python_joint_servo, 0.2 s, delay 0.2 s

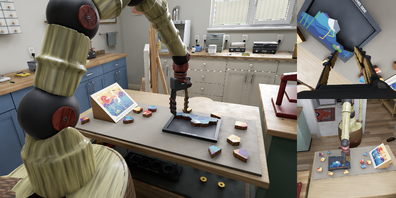R joints 31 27 30 77 0 46 -58, 584 -327 925, 0 -1 -100, -47 88 0, 59. Torso joints 244. Base. Camera -326 -277 1359, 92 11 -38, 11 -99 -3
arm.servo_j([0.532, 0.471, 0.516, 1.351, -0.006, 0.798, -1.017])
arm.gripper.move(0.059)
torso.move(0.244)
base.move(0.000, 0.000, 0.000)

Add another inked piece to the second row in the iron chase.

arm.servo_j([0.344, 0.511, 0.496, 1.303, 0.002, 0.821, -0.470])
